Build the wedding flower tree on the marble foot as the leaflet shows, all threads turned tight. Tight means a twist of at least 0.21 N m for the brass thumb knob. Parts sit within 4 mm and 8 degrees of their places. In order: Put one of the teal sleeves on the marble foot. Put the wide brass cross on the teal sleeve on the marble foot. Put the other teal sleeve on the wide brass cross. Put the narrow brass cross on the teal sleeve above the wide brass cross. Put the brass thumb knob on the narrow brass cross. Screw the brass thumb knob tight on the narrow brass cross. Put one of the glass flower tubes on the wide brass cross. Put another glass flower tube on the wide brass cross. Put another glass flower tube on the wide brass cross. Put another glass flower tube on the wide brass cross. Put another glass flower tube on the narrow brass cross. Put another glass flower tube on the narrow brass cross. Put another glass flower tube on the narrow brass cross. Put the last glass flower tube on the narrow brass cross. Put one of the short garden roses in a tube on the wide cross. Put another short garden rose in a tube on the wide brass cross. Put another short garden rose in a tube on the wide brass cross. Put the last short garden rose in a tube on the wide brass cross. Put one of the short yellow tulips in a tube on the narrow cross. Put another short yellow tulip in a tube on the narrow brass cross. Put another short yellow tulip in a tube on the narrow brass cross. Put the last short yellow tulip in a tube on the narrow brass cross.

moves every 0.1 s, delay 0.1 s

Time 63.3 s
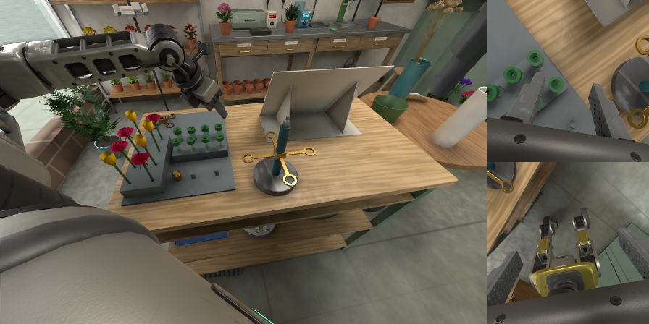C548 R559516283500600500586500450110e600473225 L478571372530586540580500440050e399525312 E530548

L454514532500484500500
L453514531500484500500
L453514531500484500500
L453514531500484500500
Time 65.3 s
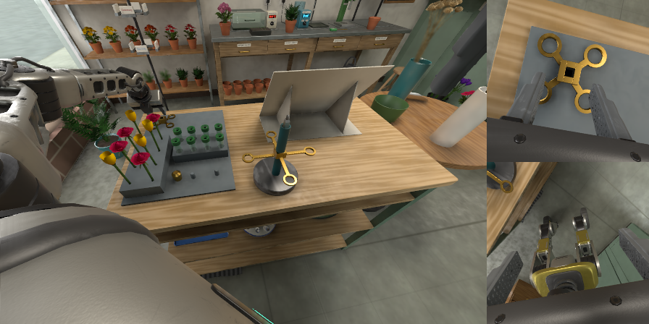C548 R559515283500600500587500450110e600473225 L409602417491586549599500517050e410532322 E530548

L500500500
L500505503
L500513507
L500520512
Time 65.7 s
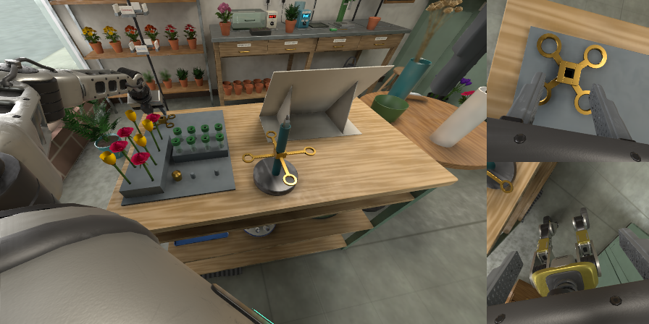C548 R559515283500600500587500450110e600473225 L409604419491587549599500517050e412534323 E530548

L499523514
L498520512
L498514508
L499507503
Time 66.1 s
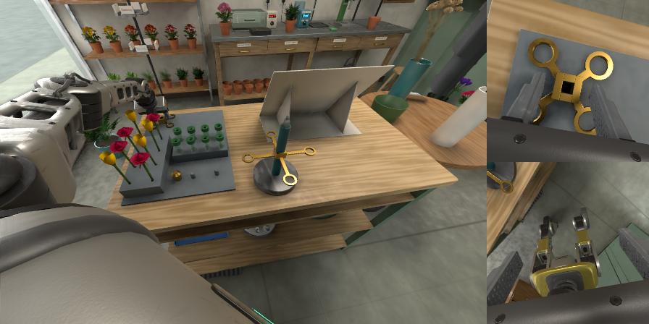C548 R559515283500600500587500450110e600473225 L409612424492587549599500517050e424542329 E530548

hold
hold
hold
L500500501500500500460
L500500501500500500460
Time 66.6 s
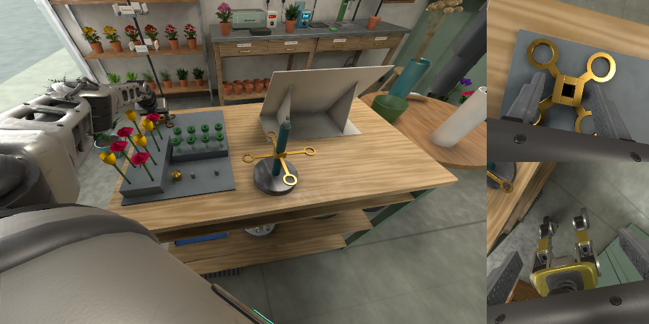C548 R559515283500600500587500450110e600473225 L409613424491586549599500517050e425543329 E530548

L500500500500500500460
L500500500500500500490
L500500500500500500490
L500500500500500500490
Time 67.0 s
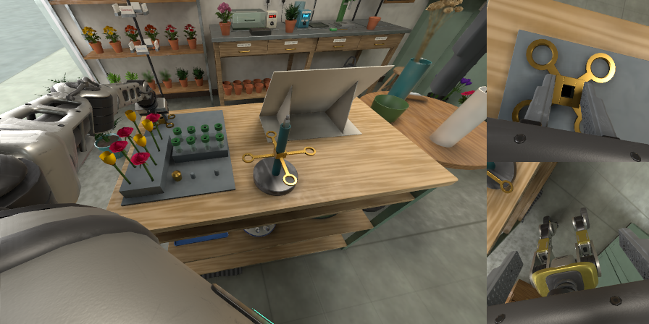C548 R559515283500600500587500450110e600473225 L409613424492587549599500517029e425543329 E530548

hold
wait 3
L500489500
L500476500
L500462499
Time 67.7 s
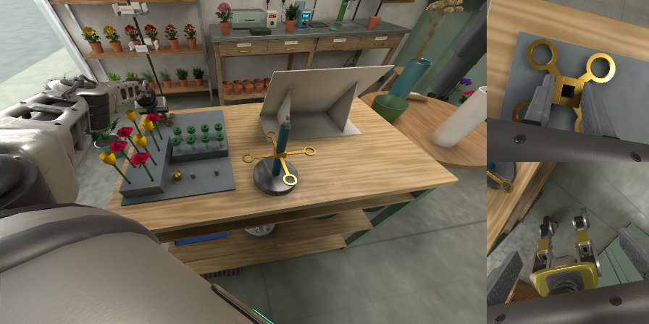C548 R559515283500600500587500450110e600473225 L409608424491586549599500517029e422539328 E530548

L503453498500501500500
L511449496500503500500
L520452493500506500500
L530458489500510500500
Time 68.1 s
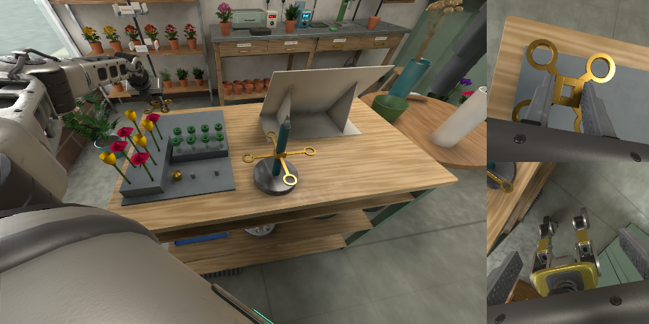C548 R559515283500600500587500450110e600473225 L413588422493586550599500513029e412529324 E530548

L538464486500513500500
L545471485500514500500
L548477484500515500500
L550482482499516499500
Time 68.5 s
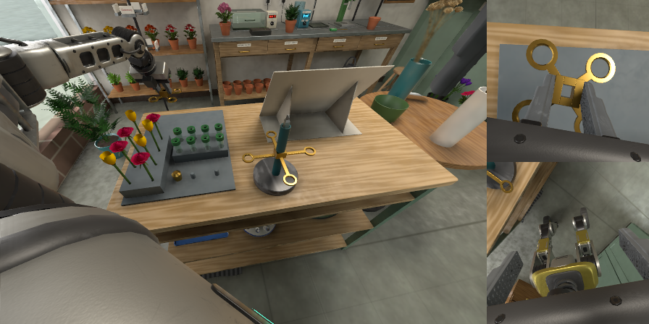C548 R559515283500600500587500450110e600473225 L431575416503586550600501493029e407525320 E530548

L551484481499517499500e499493498
L552486481500517500500
L552487481500517500500
L552487481500517500500
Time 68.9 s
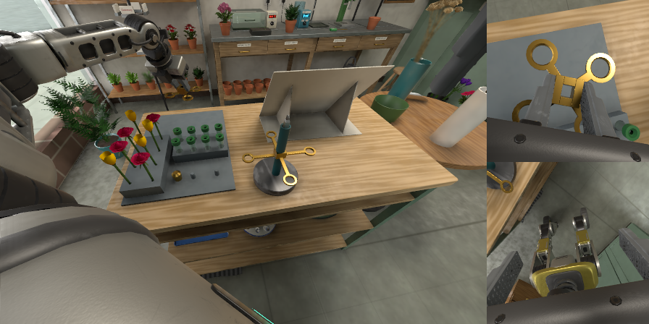C548 R559515283500600500587500450110e600473225 L453569408515587548595501468029e407523320 E530548

L551486481500517499500
L551486481500516500500
L551487481500516500500
L551487481500517500500e515492510
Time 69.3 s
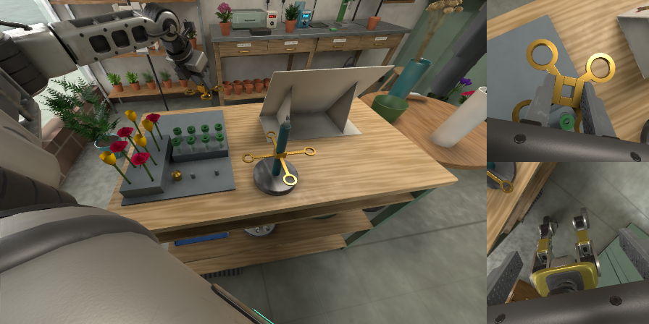C548 R559515283500600500587500450110e600473225 L475564399526587543584501446029e411521323 E530548

L550487480500517500500e516492510
L550486477500517499500e517492510
L548487474500516499500e518493510
L545486471500516500500e516493508
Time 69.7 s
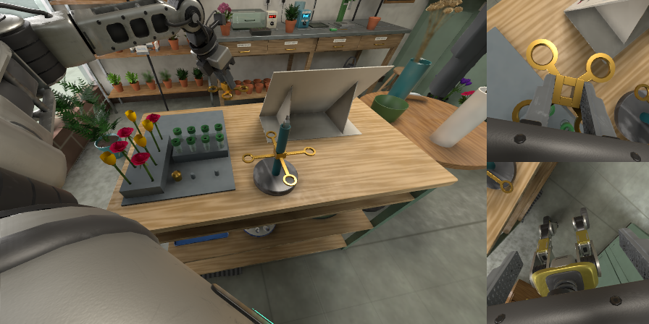C548 R559516283500600500586500450110e600473225 L496558390536586535569500427029e418518327 E530548

L543486467500517500500e515493507
L540486463500517500500
L536487460500516500500
L533486457499516500500
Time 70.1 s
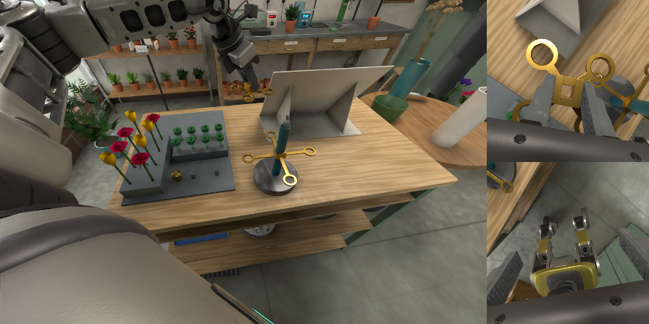C548 R559516283500600500587500450110e600473225 L513553374543587525549501413029e425515330 E530548

L531487455499516500500
L528487454500516499500
L526490453500515499500e511491502
L523494457500513500500
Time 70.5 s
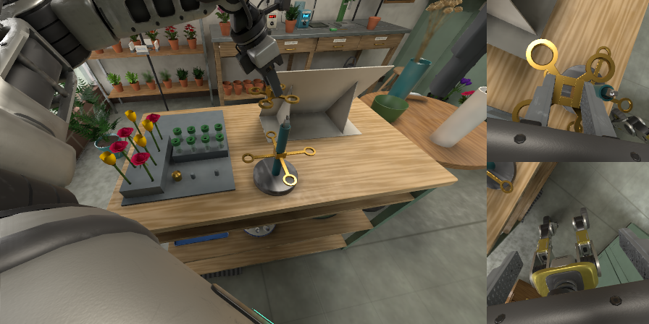C548 R559516283500600500586500450110e600473225 L525548355548586514527500404029e429512331 E530548

L518500464500511500500
L511505477500507500500
L505508489499503500500
L502506497
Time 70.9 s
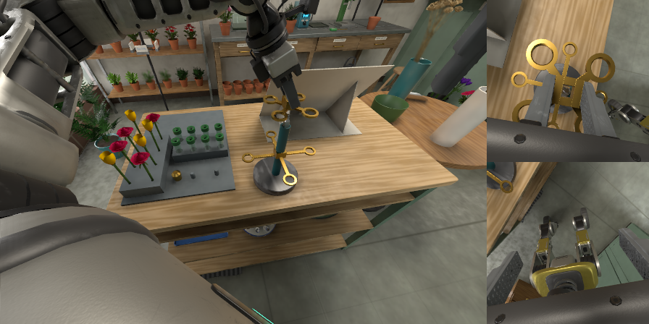C548 R559515283500600500587500450110e600473225 L531549344549587509517500401029e433511332 E530548

hold
hold
hold
L499505500
L498510500501500499500
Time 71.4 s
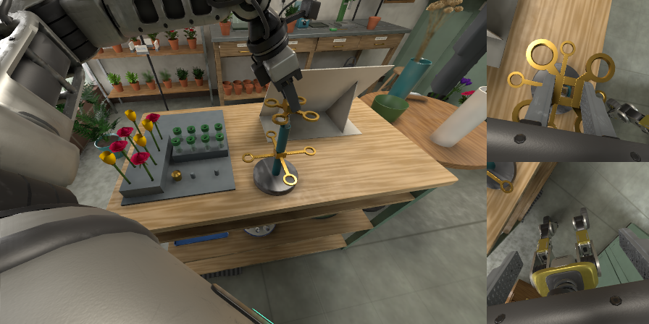C548 R559515283500600500587500450110e600473225 L531550344549587508517500401029e433512332 E530548

L498514500
L499514500
L500514500
L500513500
